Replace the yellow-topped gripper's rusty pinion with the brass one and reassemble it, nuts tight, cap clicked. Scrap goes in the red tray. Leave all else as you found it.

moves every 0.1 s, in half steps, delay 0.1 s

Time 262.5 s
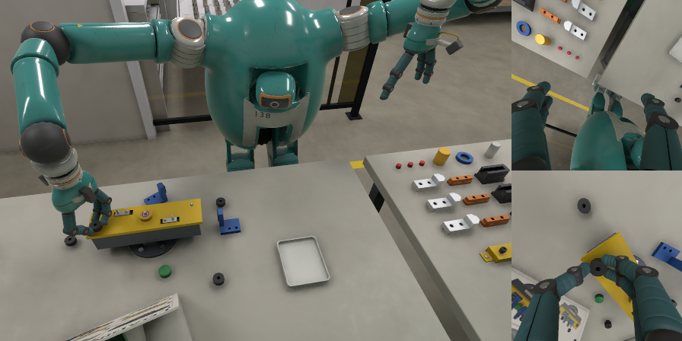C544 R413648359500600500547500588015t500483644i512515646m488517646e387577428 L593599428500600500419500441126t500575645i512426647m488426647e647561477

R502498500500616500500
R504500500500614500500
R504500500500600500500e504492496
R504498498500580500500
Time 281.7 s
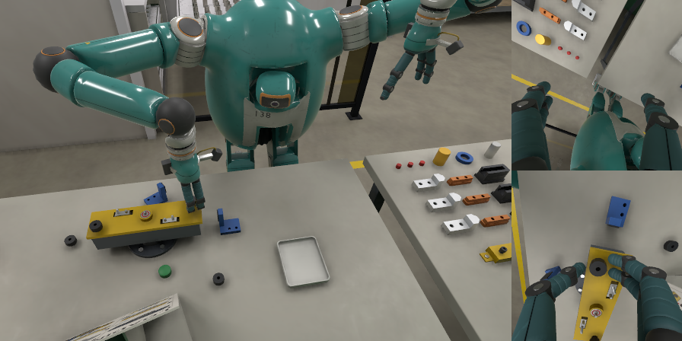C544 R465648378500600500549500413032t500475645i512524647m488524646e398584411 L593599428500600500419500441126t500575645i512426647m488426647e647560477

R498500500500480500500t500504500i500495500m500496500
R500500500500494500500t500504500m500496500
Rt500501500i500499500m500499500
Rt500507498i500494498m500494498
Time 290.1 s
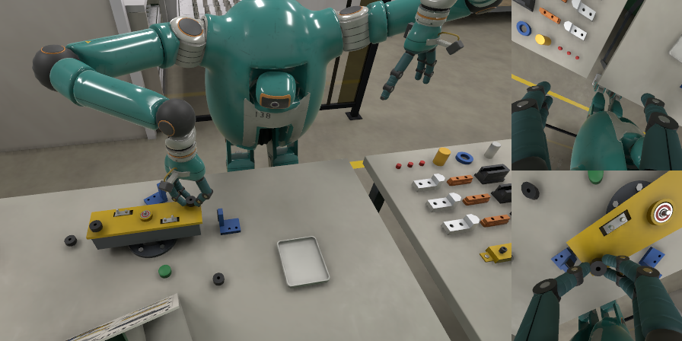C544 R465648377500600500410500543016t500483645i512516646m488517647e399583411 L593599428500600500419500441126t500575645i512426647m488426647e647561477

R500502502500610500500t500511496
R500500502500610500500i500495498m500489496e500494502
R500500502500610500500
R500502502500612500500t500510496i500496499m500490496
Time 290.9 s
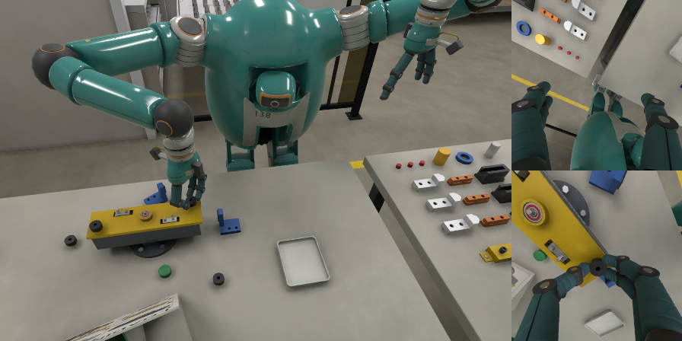C544 R464648377500600500550500587017t500483645i512516646m488517646e398583412 L593599428500600500419500442126t500575645i512426647m488426647e646560477

R502500502498604500500
R502500502498592500500t500509497i500496499m500492498
R502500500500566500500t500503499i500499500m500497499
R502500500500538500500t500499500i500501500m500501500
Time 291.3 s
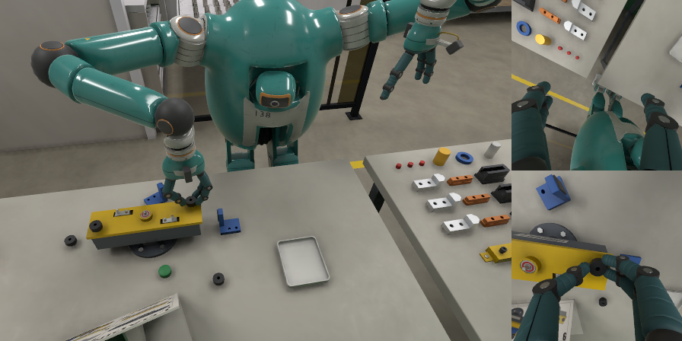C544 R464648378500600499595501532017t500482645i512515645m488517646e398582412 L593599428500600500419500441126t500575645i512426647m488426647e646560477

R502500498500518500500t500498500i500503500m500502500
R500500498500500500500t500497500i500504500m500503500
R500502498500476500500t500496500i500505500m500504500
R500502500500452500500t500495500i500505501m500505500
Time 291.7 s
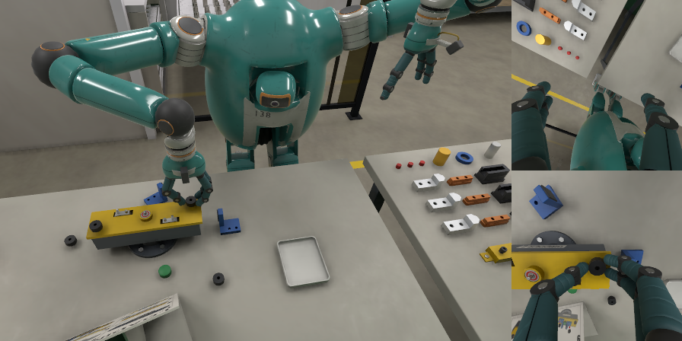C544 R464648378500600500597500525023t500479645i512519646m488519647e398582412 L593599428500600500419500441126t500575645i512426647m488426647e646560477

R500500500500424500500i500505501m500504500
R500498498500400500500
R500500498500390500500e504494498
R500500498502390500500m500501500
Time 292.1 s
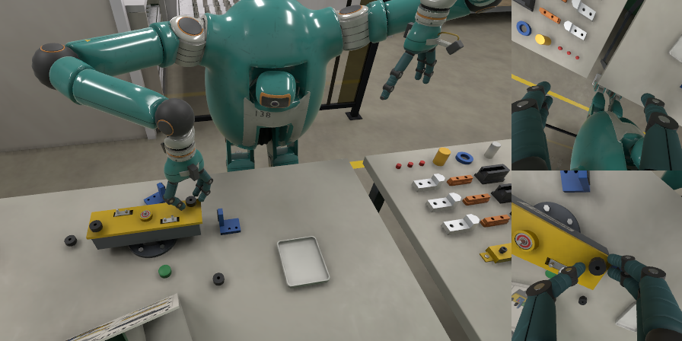C544 R464648377500600499565501576032t500475645i512524647m488524647e398582412 L593599428500600500419500441126t500575645i512426647m488426647e646560477

R502500498500390500500
R502500500500388500500
R500500502500388500500
R502500500500390500500
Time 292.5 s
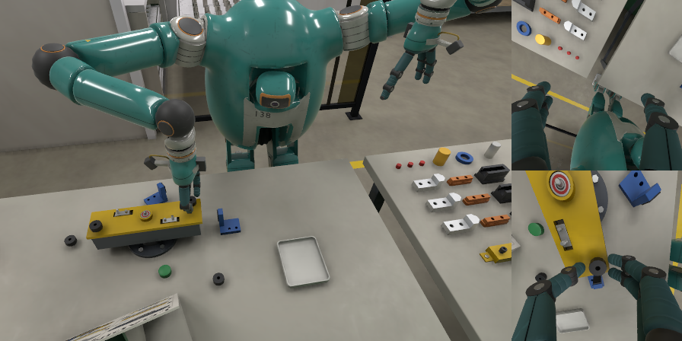C544 R464648377500600500488500599033t500475645i512524647m488524647e399582411 L593599428500600500419500441126t500575645i512426647m488426647e647560477

R502500500500390500500
R502500500500390500500e504498498
R502500500500390500500
R502500502500388500500
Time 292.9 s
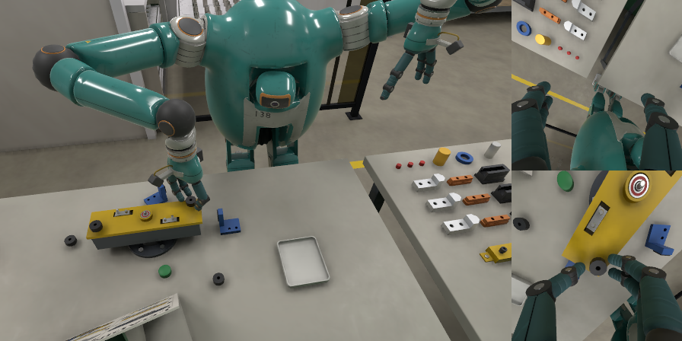C544 R465648377500600499420500559033t500475645i512524647m488524647e399583411 L593599428500600500419500441126t500575645i512426647m488426647e647560477

R500500502502388500500
R500500502502390500500
R500500502500390500500e500498500
R500500502500390500500
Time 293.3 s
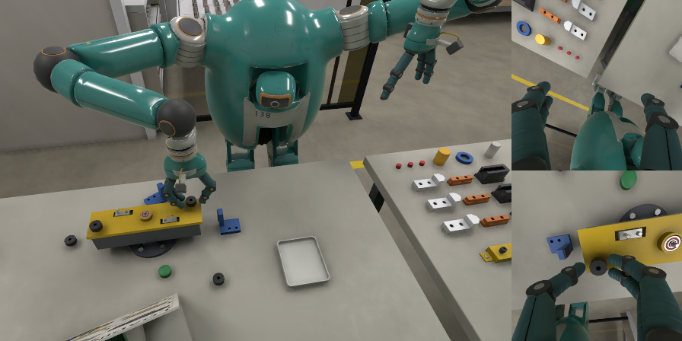C544 R465648378500600500402500481033t500475645i512524647m488524647e399584411 L593599428500600500419500441126t500575645i512426647m488426647e647560477

R500500500500390500500
R500500500500388500500
R498500502500388500500
R498500502502390500500e498496502
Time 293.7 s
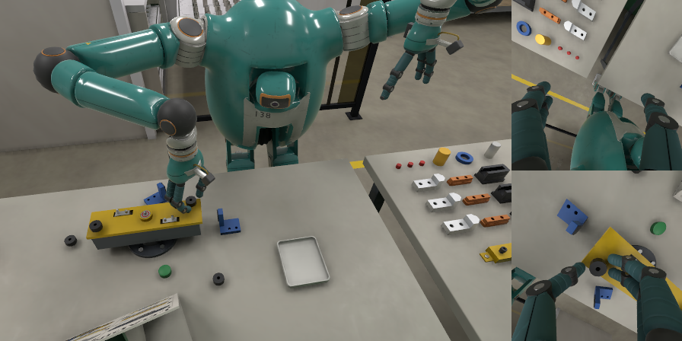C544 R465648378500600499448499415033t500475645i512524647m488524647e399584411 L593599428500600500419500441126t500575645i512426647m488426647e647561477

R498500502502390500500
R500498500500390500500
R498500500500396500500
R498500500500408500500t500504500i500496500m500496500
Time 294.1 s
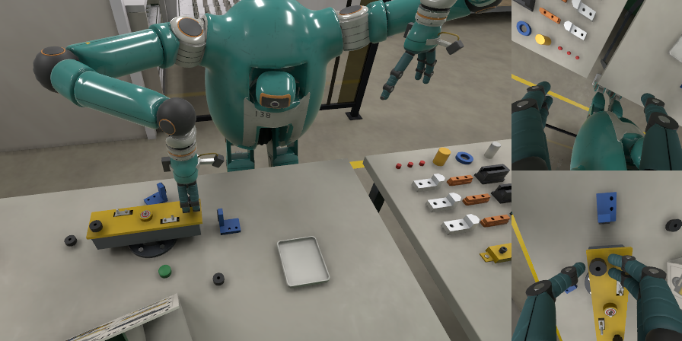C544 R465648378500600499526500403033t500475645i512524647m488524647e398584411 L593599428500600500419500441126t500575645i512426647m488426647e647560477

R498500500500432500500t500505500i500495500m500495500
R500500500500456500500t500505500i500495500m500495500
R500500500502478500500t500505500i500495500m500495500
Rt500504499i500497499m500497499
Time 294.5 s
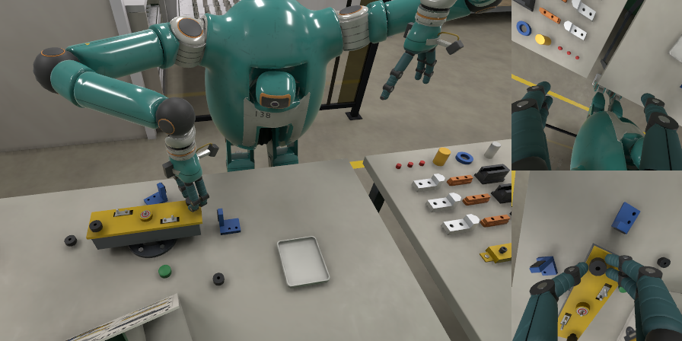C544 R464648378500600499566500424023t500480645i512519647m488520647e398585412 L593599428500600500419500441126t500575645i512426647m488426647e647560477

R500500500500500500500t500513496i500490497m500490497
Rt500518492i500486495m500485495
R500500500500504500500m500486495
R502500500500528500500t500516493e502492500
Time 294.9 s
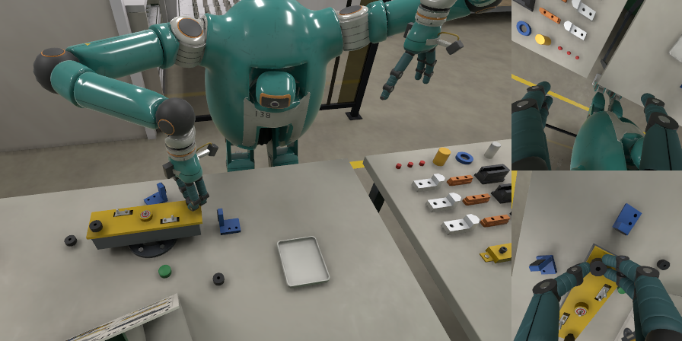C544 R464648378500600500566500425016t500483645i512515646m488517646e398585412 L593599428500600500419500441126t500575645i512426647m488426647e647560477

R502500500500556500500t500511496i500493498m500490497
R502500500500584500500t500510496m500491497
R502500500500604500500i500494498
R502500498500614500500t500510496
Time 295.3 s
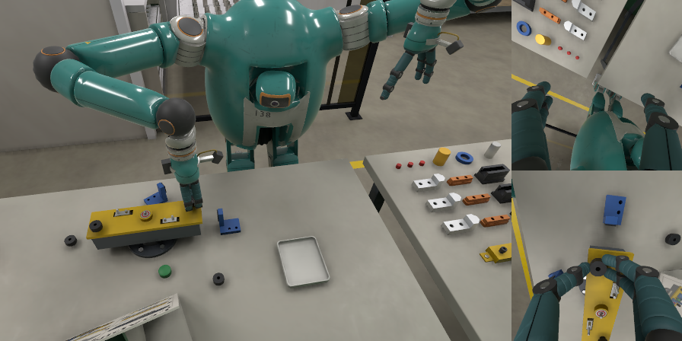C544 R465648378500600500524500403016t500483645i512515646m488517646e398584412 L593599428500600500419500441126t500575645i512426647m488426647e646560477

R502500498500618500500t500511496i500493498
R500500500498618500500t500512496i500492498m500490497e504496498
R500500500498616502500t500512495i500492497
R500500498500616500500
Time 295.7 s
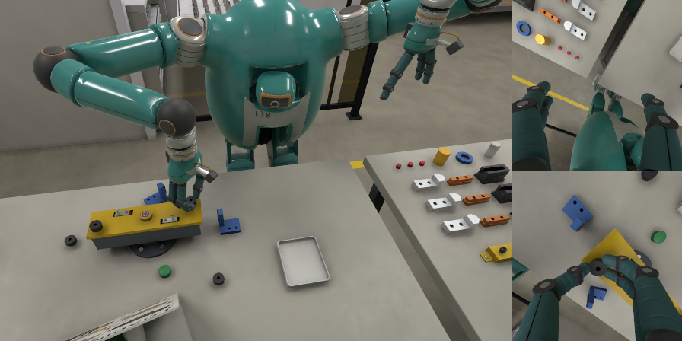C544 R465648378500600499442499419016t500483645i512516646m488517646e399584411 L593599428500600500419500441126t500575645i512426647m488426647e646560477

R500500498500618500500t500510496i500492497m500491497
R500500500500618500500i500493498e500494500
R500500500500616500500t500509497
R498500500500616500500
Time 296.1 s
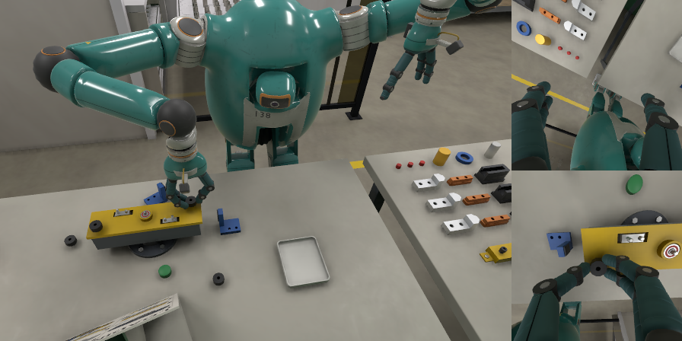C544 R465648377500600500400500492016t500483645i512516646m488517646e399584411 L593599428500600500419500441126t500575645i512426647m488426647e647560477

R498500500500618500500
R500502500500618500500i500494498m500492498
R500502500500616500500t500511496i500492497m500491497e502494500
R500500500498616500500t500519492i500487495m500485495
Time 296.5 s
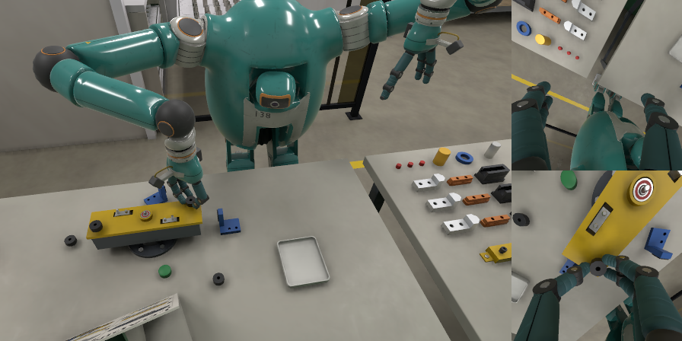C544 R465648377500600500430500571017t500483645i512516646m488517646e399584411 L593599428500600500419500441126t500575645i512426647m488426647e647561477

R500500502498618500500t500522489i500484493m500482493
R500502502500618500500t500522489i500483493m500481492
R500500502500616500500t500522490m500482493
R500500502500616500500i500484494
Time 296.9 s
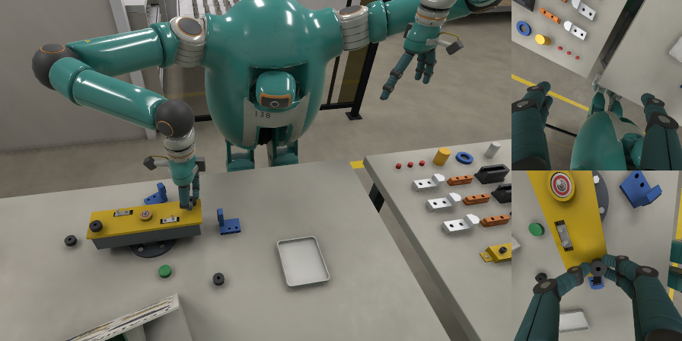C544 R464648377500600500509500600015t500484645i512515646m488517646e398583411 L593599428500600500419500441126t500575645i512426647m488426647e646560477

R502500502500614500500e500492500
R502500502500600500500
R502500502500582500500
R502500500500558500500t500521490i500486494m500483493
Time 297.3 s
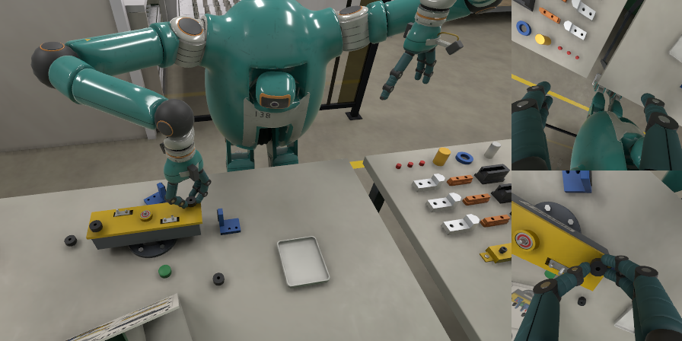C544 R464648378500600500576500565015t500483645i512514646m488516646e398582412 L593599428500600500419500441126t500575645i512426647m488426647e647561477

R502500500500536500500
R502500500500518500500
Rt500520491m500484494
hold
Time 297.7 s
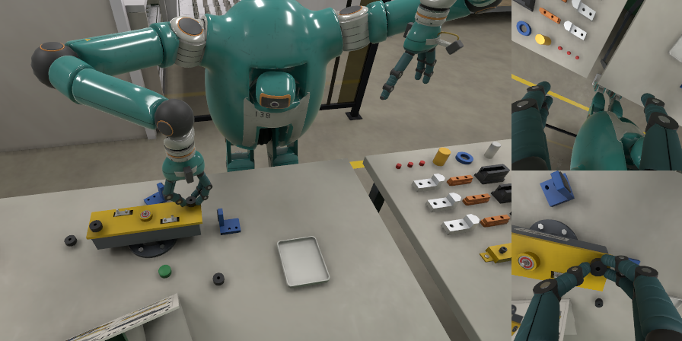C544 R464648378500600500590500544015t500483645i512514646m488516646e398582412 L593599428500600500419500441126t500575645i512426647m488426647e647561477

hold
R502500500498516500500
R502500500498532500500
R502500500500532500500i500487495
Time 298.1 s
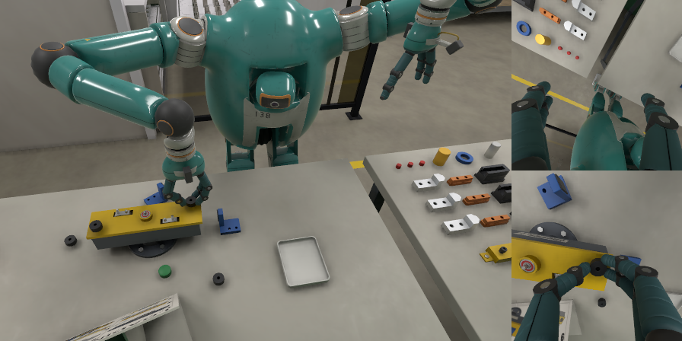C544 R464648378499600499593501537015t500483645i512514646m488516646e398582412 L593599428500600500419500441126t500575645i512426647m488426647e647561477

R502500500500524500500
R502500498500514500500
hold
hold
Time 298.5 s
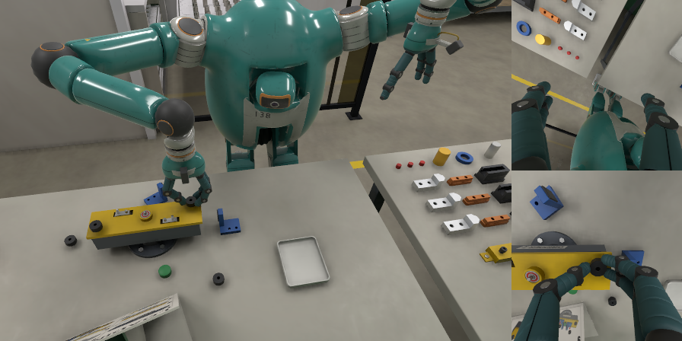C544 R464648378499600500598501522015t500483645i512514646m488516646e398582412 L593599428500600500419500441126t500575645i512426647m488426647e647561477

Rt500515494i500490497m500488496
Rt500505498i500496499m500496499
Rt500499500i500501500m500501500
Rt500498500i500502500m500502500
Rt500498500i500503500m500503500
Rt500497500i500504500m500504500
Rt500494500i500508500m500506500
hold
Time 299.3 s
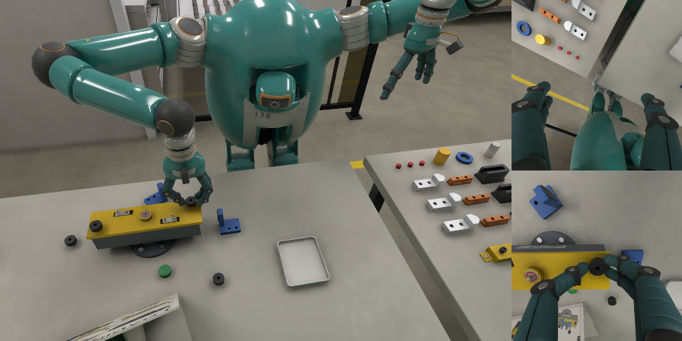C544 R464648378500600500598501522023t500479646i512518646m488520647e399582411 L593599428500600500419500441126t500575645i512426647m488426647e647561477

Rt500497500i500504500
hold
R500500500500496500500
R500500500500478500500
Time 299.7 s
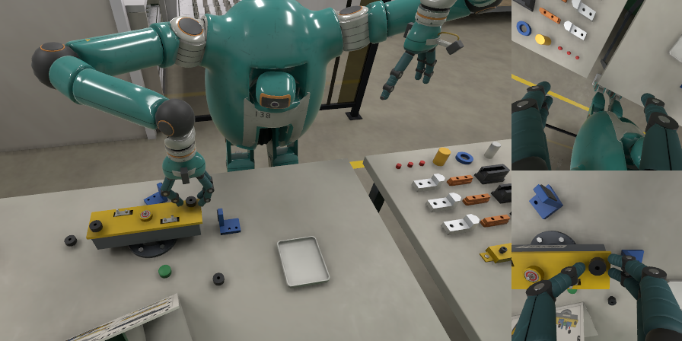C544 R464648378500600500598501522033t500475646i512524646m488524647e399582411 L593599428500600500419500441126t500575645i512426647m488426647e647561477

R500500500500452500500
R500500500500424500500
R500500498500402500500e500498500
R500500498500392500500
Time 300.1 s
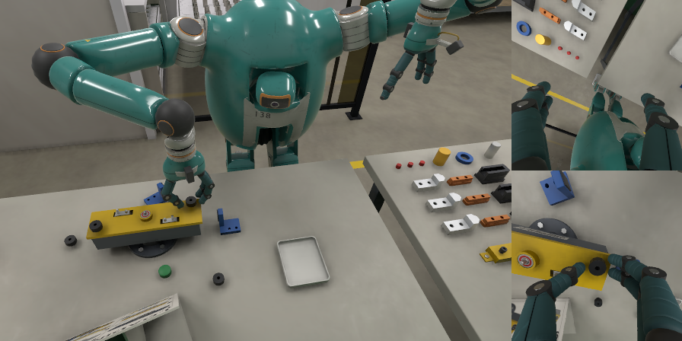C544 R464648378500600500585501553033t500475646i512524646m488524647e398582412 L593599428500600500419500441126t500575645i512426647m488426647e647561477

R500500498502390500500
R502500500502388500500
R502500500500388500500
R502500500500390500500e502496500
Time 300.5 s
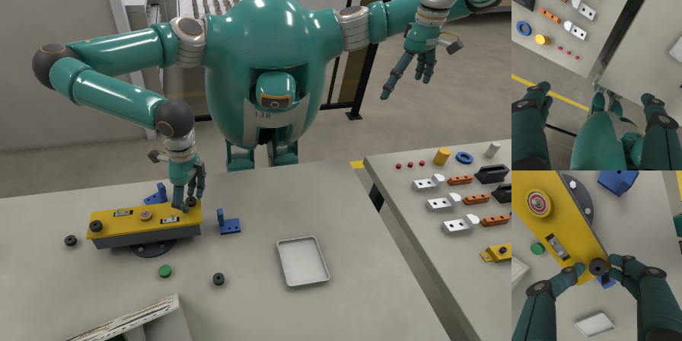C544 R464648377500600500519500598033t500475646i512524646m488524647e399583411 L593599428500600500419500441126t500575645i512426647m488426647e647561477

R502500500500390500500
R502500500500388500500
R502502500502388500500
R502500500500390500500
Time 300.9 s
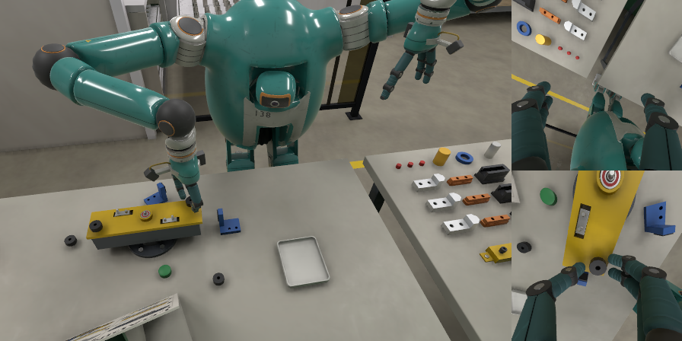C544 R465648377499600500441500581033t500475646i512524646m488524647e399583411 L593599428500600500419500441126t500575645i512426647m488426647e646560477

R500500502500390500500
R500500502500390500500e500496500
R500500502502390500500
R500500502502390500500
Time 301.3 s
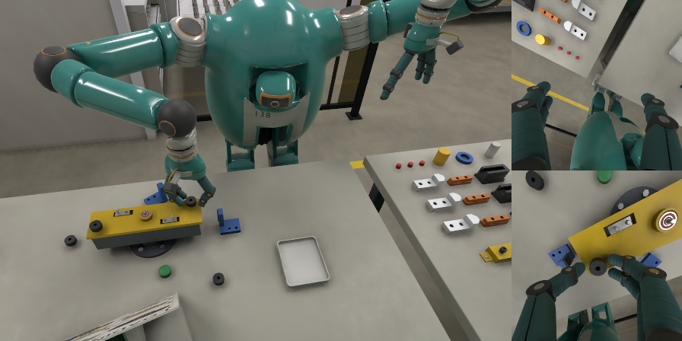C544 R465648377499600499401499512033t500475646i512524646m488524647e399583411 L593599428500600500419500441126t500575645i512426647m488426647e647560477

R500498502500390498500
R500500502500388498500
R500500500500388500500e500498500
R500500500500388500500
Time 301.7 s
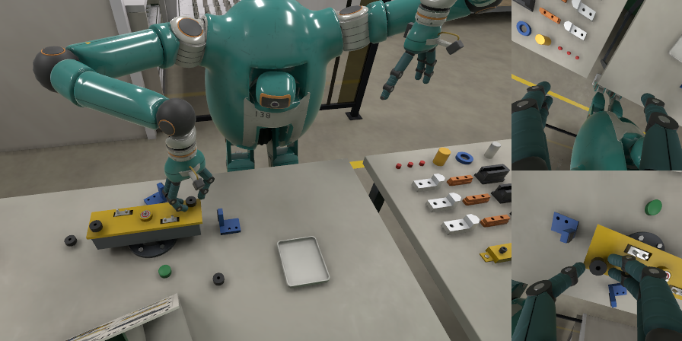C544 R465648378500600499424500435033t500475646i512524646m488524647e398584411 L593599428500600500419500441126t500575645i512426647m488426647e647561477

R500500500500390500500
R498500502500390500500
R498500502500390500500
R498500500500396500500e500494502
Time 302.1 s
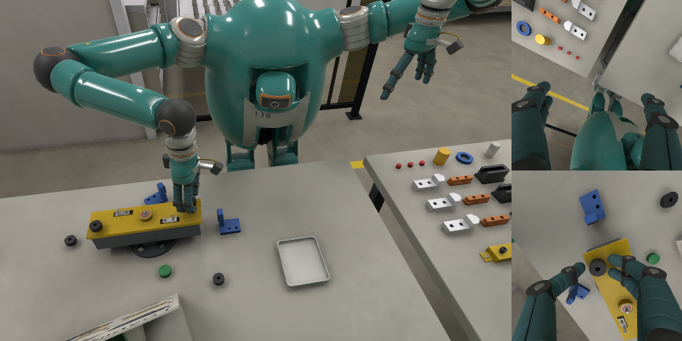C544 R465648378500600499496499400033t500475646i512524646m488524647e398584411 L593599428500600500419500441126t500575645i512426647m488426647e647561477

R500500500502406502500t500504500i500496500m500496500
R500498500500432500500t500505500i500495500m500495500
R500502500500458500500t500505500m500495500
R498500500500478500500t500505500i500495500m500495500
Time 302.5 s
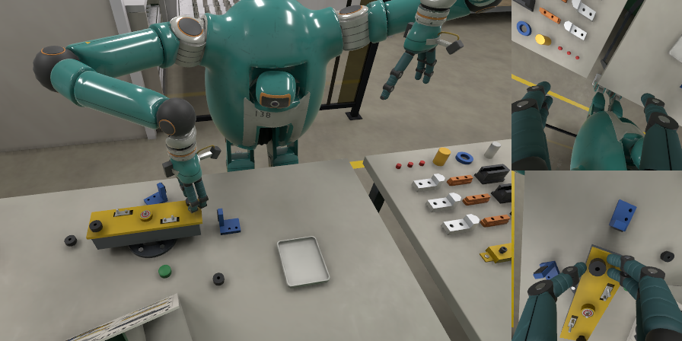C544 R465648378500600500559500419027t500478646i512521646m488522647e398584412 L593599428500600500419500441126t500575645i512426647m488426647e646560477

R500500500500500500500t500505500i500495500m500495500
R500500500500544500500t500502500i500498500m500498500
R502500500500584500500t500510496i500494498m500493497
R502500500500602500500t500519491i500488495m500486494
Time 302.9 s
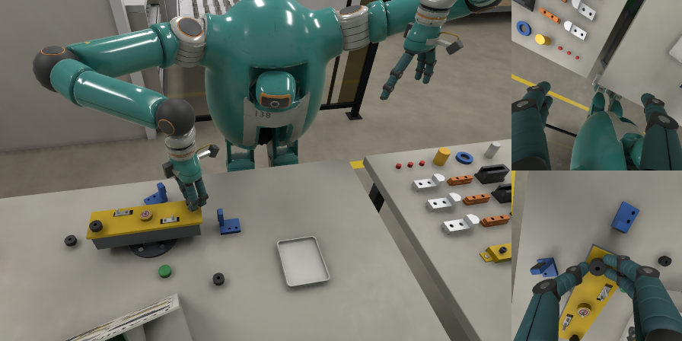C544 R464648378500600499556500417019t500481646i512517647m488518647e398584412 L593599428500600500419500441126t500575645i512426647m488426647e646560477

R502500500500604500500t500523488i500484493m500482492
R502500500500606500500t500525487i500483492m500480491
R502498498500606500500t500525487i500482492m500479491e500492500
R500498498500606500500t500525487
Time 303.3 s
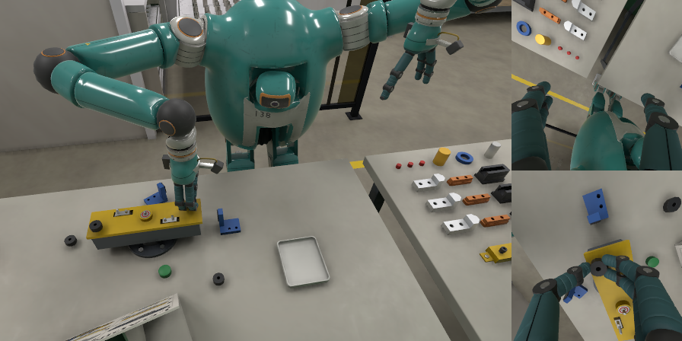C544 R465648378500600500482500402015t500484644i512515645m488517646e398585411 L593599428500600500419500441126t500575645i512426647m488426647e647560477

R500498498500600500500i500482492
R500498498500572500500
R500498500500540500500
R500498500498516500500
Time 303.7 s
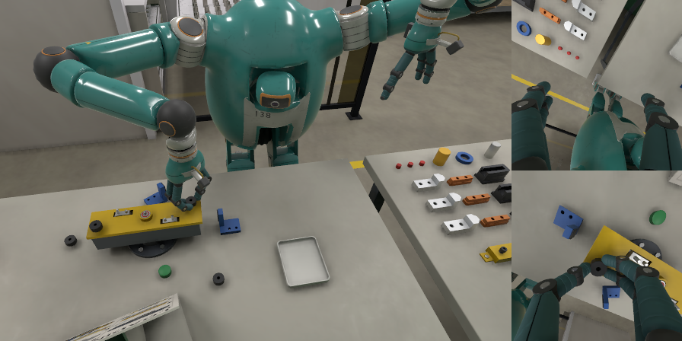C544 R465648378500600500424500435015t500484644i512515645m488517646e399584411 L593599428500600500419500441126t500575645i512426647m488426647e647560477

hold
R500498500500500500500
hold
R500498500500506500500
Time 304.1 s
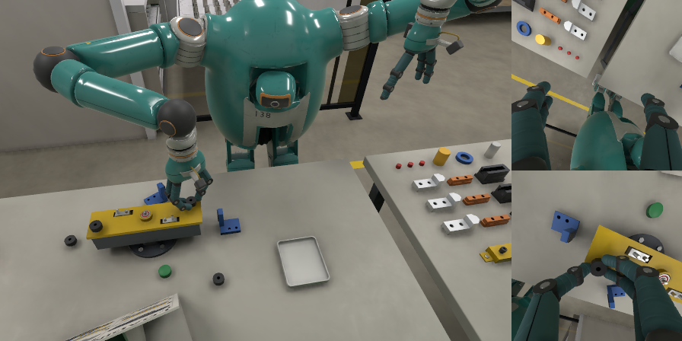C544 R465648378500600499420500440015t500484644i512515645m488517646e399584411 L593599428500600500419500441126t500575645i512426647m488426647e647560477

R500498500500542500500
R500498500500578500500
R498498500500596500500
R498498500500600500500e502492500
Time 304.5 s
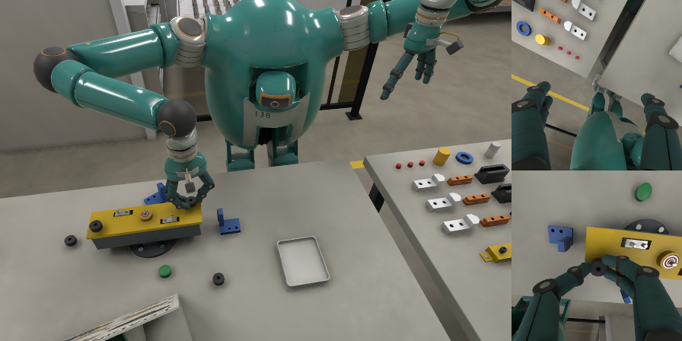C544 R465648377500600499403500475015t500484644i512515645m488517646e399584411 L593599428500600500419500441126t500575645i512426647m488426647e647560477

R498498500500600500500
R500498500500600500500
R498498500500600500500
R498498500500596500500
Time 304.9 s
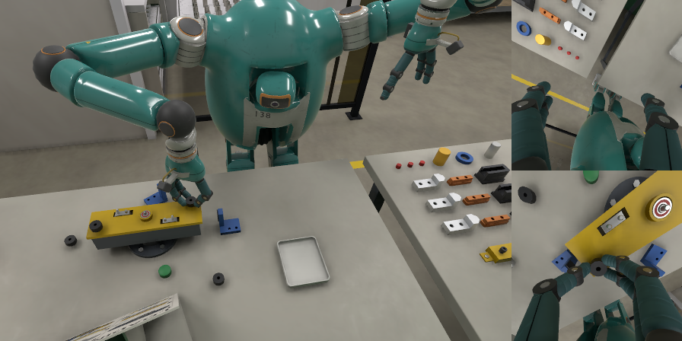C544 R465649377500600500412500547015t500484644i512515645m488517646e399583411 L593599428500600500419500441126t500575645i512426647m488426647e647560477

R500498500500570500500
R502498504500540500500i500485493m500477490
hold
R504498504500506500500
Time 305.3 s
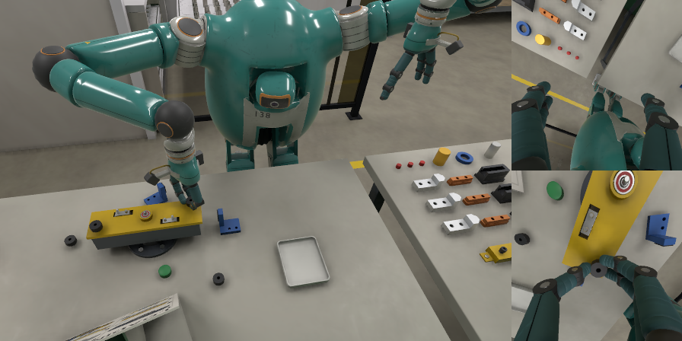C544 R464649377500600500440500580014t500484644i512512645m488518646e399583411 L593599428500600500419500441126t500575645i512426647m488426647e646560477

hold
Ri500487494m500476489
R504498504500498500500t500519491i500491496m500481493
R504498504500496500500t500507498i500497499m500493498
